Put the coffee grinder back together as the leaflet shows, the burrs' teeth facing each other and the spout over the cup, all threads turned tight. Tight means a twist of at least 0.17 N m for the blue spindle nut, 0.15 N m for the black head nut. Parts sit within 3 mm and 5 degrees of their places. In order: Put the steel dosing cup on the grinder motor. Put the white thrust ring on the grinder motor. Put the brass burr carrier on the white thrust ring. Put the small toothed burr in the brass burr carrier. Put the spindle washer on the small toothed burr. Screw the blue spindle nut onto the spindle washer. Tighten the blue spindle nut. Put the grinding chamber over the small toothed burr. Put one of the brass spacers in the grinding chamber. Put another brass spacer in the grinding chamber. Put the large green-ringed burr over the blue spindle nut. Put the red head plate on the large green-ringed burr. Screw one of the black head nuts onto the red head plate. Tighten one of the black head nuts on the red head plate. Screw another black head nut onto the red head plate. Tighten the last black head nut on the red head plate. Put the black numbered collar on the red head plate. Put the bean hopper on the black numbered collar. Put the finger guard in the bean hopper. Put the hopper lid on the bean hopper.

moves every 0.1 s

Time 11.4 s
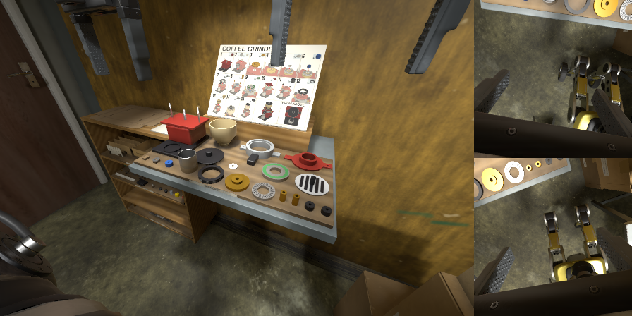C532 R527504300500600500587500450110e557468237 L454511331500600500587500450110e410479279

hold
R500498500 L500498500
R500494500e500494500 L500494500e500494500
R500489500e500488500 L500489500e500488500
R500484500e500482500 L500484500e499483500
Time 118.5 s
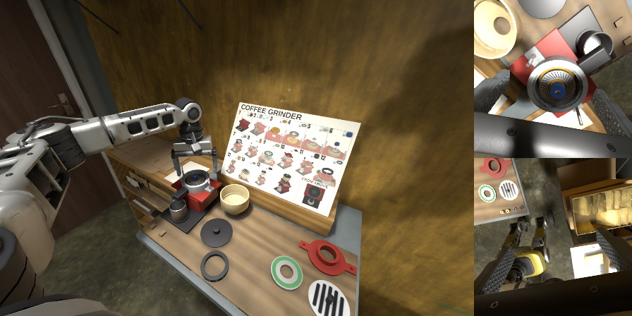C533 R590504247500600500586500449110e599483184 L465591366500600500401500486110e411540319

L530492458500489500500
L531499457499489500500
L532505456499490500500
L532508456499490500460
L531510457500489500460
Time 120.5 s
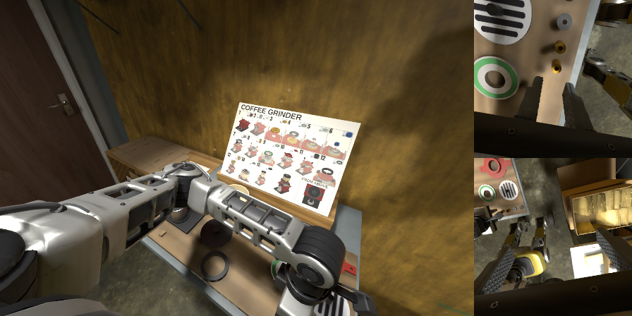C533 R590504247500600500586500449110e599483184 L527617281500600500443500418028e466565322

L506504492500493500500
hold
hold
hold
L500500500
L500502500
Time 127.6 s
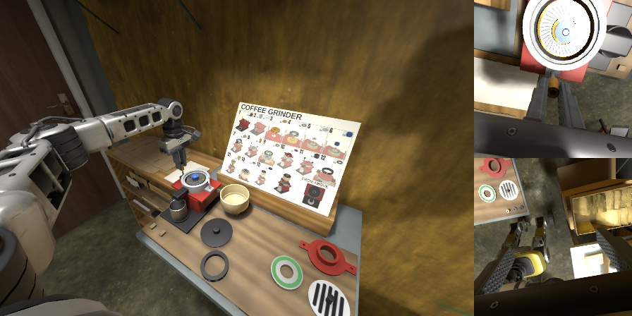C533 R590504247500600500586500449110e599483184 L445596383500600500446500416015e412540319

hold
hold
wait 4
L500501500
L500502500
L500502500
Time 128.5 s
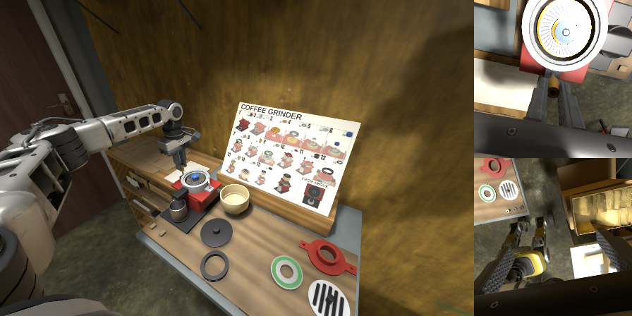C533 R590504247500600500586500449110e599483184 L445597383500600500446500416015e412541319

L500503500
L500503500
L501503500
L501504500
L500506500
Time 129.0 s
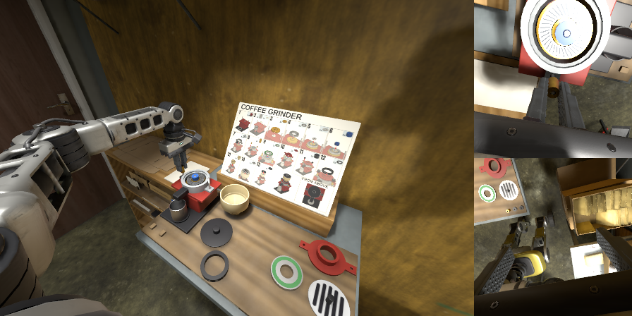C533 R590504247500600500586500449110e599483184 L445599383500600500446500416015e412541319

L500506500
L500505500
L500505500
L500506500
L500506500
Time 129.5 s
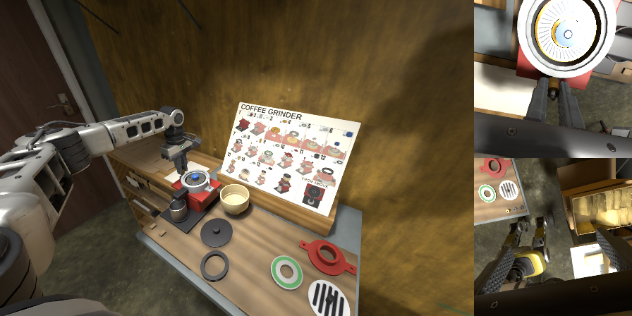C533 R590504247500600500586500449110e599483184 L445602383500600500446500416015e412542319

L500506500
L500505500
L500505500
hold
hold
L500501500500500500511
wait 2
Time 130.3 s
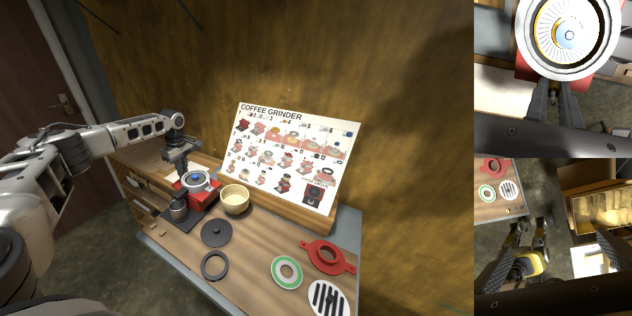C533 R590504247500600500586500449110e599483184 L445604383500600500446500416015e412543319

hold
hold
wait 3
L500500500
hold
hold
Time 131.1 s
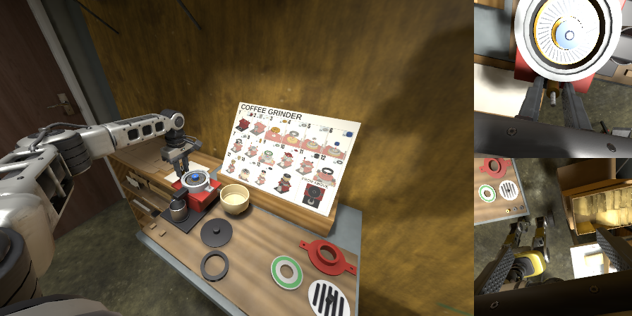C533 R590504247500600500586500449110e599483184 L445605383500600500446500416026e412543319

L500490500
L501478499
L504468495
L509466489
L519474477
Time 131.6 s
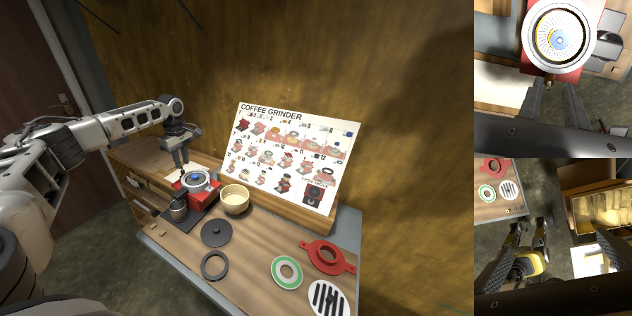C533 R590504247500600500586500449110e599483184 L448591380500600501447500415026e411540319

L529485465e490493494
L533494460499500500500
L534500459
L534505458
L535506458
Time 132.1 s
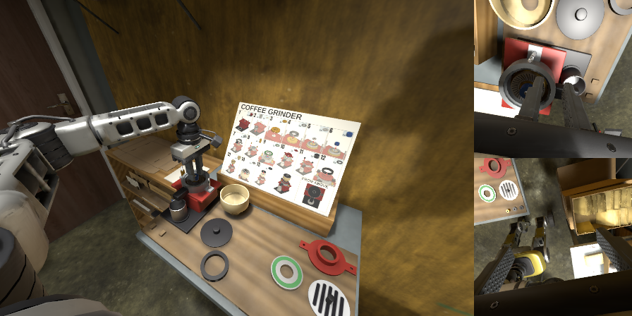C533 R590504247500600500586500449110e599483184 L466590358500600500446500416026e407539316

L535508458
L535509459499500499503
L534509459
L534509459e517503510
L534510459
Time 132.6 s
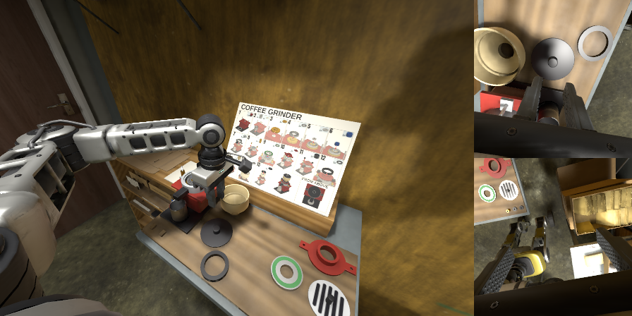C533 R590504247500600500586500449110e599483184 L485594336500600500446500416029e413541320

L534511460
L533512459
L533512460
L533513460
L534513460
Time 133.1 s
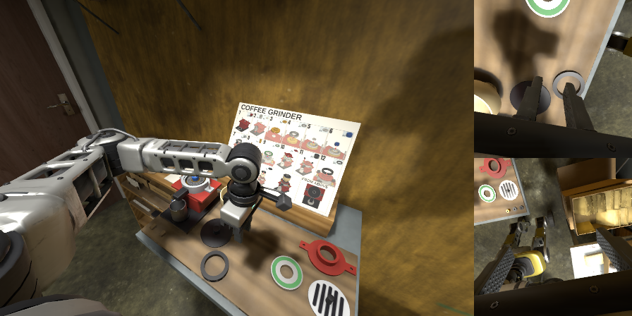C533 R590504247500600500586500449110e599483184 L503601314500600500447500416029e430548326

L533513460e544512507
L533513460e547512504
L533514460e548514500
L533515460
L532516461
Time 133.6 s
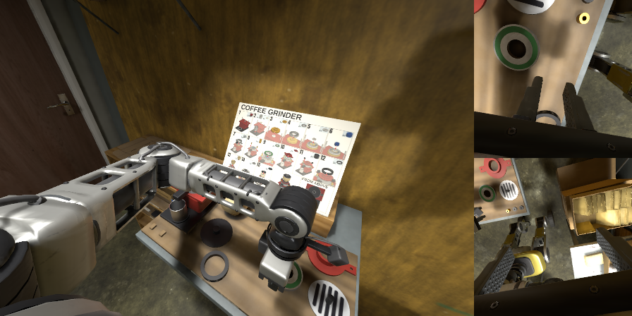C533 R590504247500600500586500449110e599483184 L521609292500600500446500416029e455555327

L531517462
L528515466
L524514472
L517513480
L511511486
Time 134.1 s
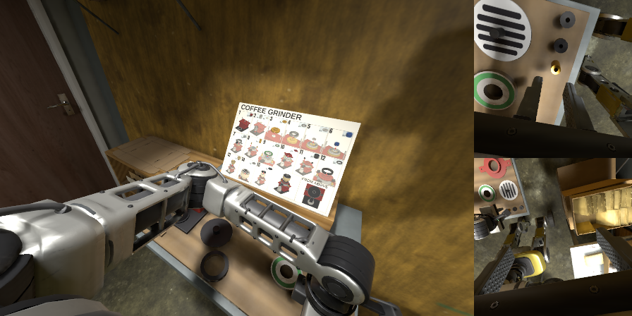C533 R590504247500600500586500449110e599483184 L534617277500600500447500416029e475563321

L505506493
hold
hold
L500509500
L500518500
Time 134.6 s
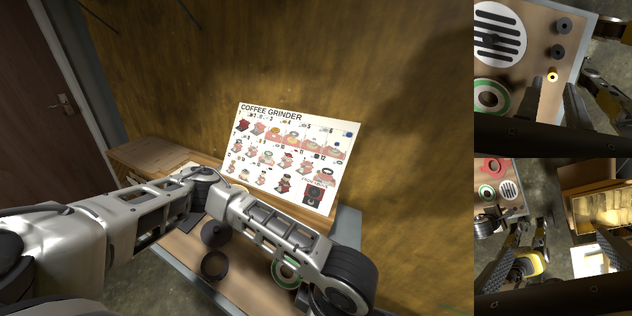C533 R590504247500600500586500449110e599483184 L534621275500600499446500416029e477565319

L500522501
L500521501
L500517500
L500512500
L500508500
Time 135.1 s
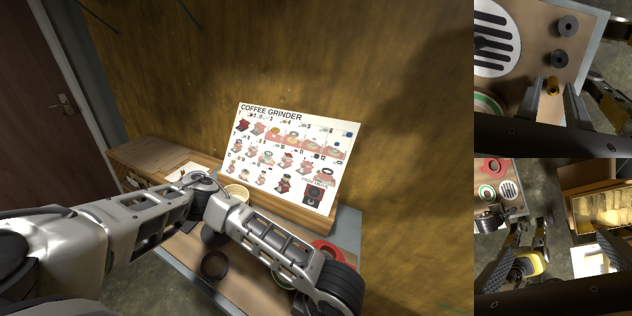C533 R590504247500600500586500449110e599483184 L534630275500600499446500416029e475569317

L500504500
hold
hold
L500500500500500500471
hold
hold
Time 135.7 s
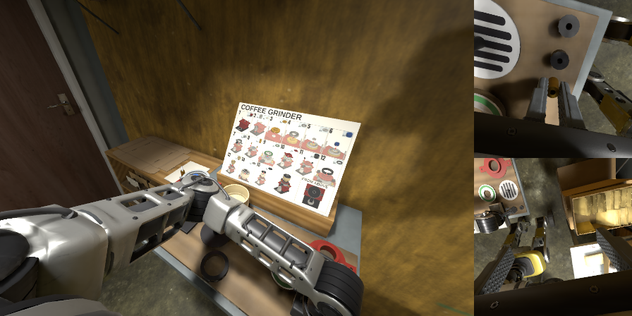C533 R590504247500600500586500449110e599483184 L534630275500600499446500416015e475569317

hold
hold
hold
L495496507
L489492516
L483487525
